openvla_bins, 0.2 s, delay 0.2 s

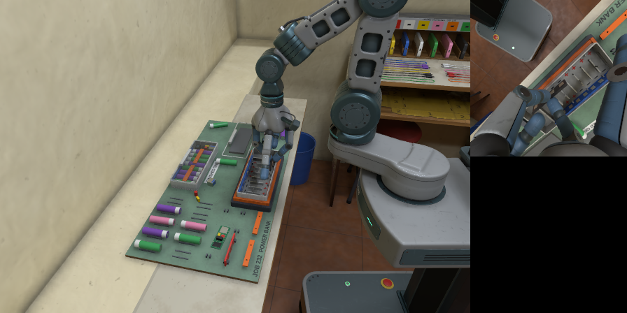R 106 -1 1016, 6 86 51, -97 -8 25, 0, tips 0 -9 157, 126 0 136, 0 9 157, -20 0 125. Base. Camera 686, -3 -81 -59

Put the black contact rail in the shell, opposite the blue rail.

128 128 128 127 128 128 0 128 128 128 128 128 128 128 128 128 128 128 128 128 128 128
